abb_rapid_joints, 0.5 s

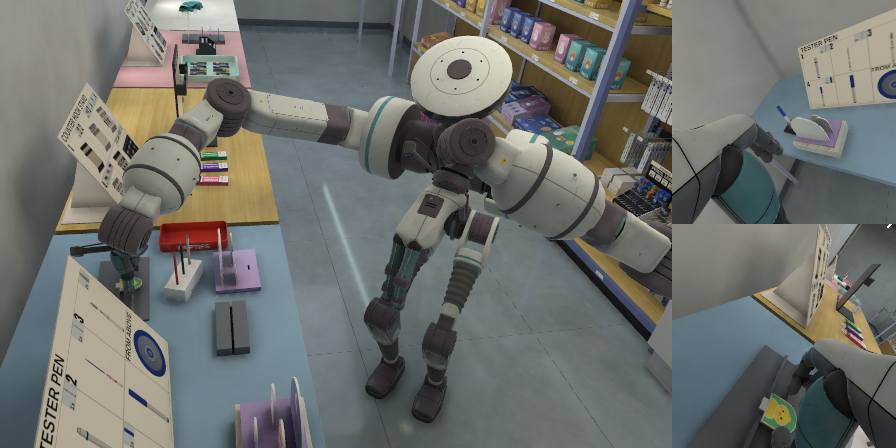R joints -32 139 49 67 98 -106 149, 815 -513 32, -2 -1 -100, -67 -74 2, 28, tips 24 25 134, 24 91 136, 8 54 93. L joints 138 45 -70 112 74 -98 62, 724 134 290, 0 0 -100, -100 0 0, 119, tips 22 14 152, 30 -130 154, 6 -130 154. Torso joints 277. Base. Camera 1471 360 887, -75 -38 -55, -50 86 8
T_ROB_R: MoveAbsJ [-31.9,139.4,48.7,67.1,97.5,-106.3,148.6], vmax, fine, tool0;
T_ROB_R: g_MoveTo 27.9;
T_ROB_R: Set_thumb [24.2,24.6,133.5];
T_ROB_R: Set_index [24.5,91.4,135.5];
T_ROB_R: Set_middle [8.5,54.4,92.7];
T_ROB_L: MoveAbsJ [138.0,45.2,-69.8,111.5,74.2,-97.9,62.1], vmax, fine, tool0;
T_ROB_L: g_MoveTo 119.0;
T_ROB_L: Set_thumb [21.5,13.6,151.9];
T_ROB_L: Set_index [29.9,-129.6,153.6];
T_ROB_L: Set_middle [5.8,-130.1,154.5];
Set_torso [277.2];
Set_base [0.0,0.0,0.0];

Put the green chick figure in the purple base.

T_ROB_R: MoveAbsJ [-32.7,139.4,48.6,67.1,97.5,-105.4,148.9], vmax, fine, tool0;
T_ROB_R: g_MoveTo 27.8;
T_ROB_R: Set_thumb [24.2,24.5,133.5];
T_ROB_R: Set_index [24.3,91.6,135.6];
T_ROB_R: Set_middle [8.5,54.4,92.8];
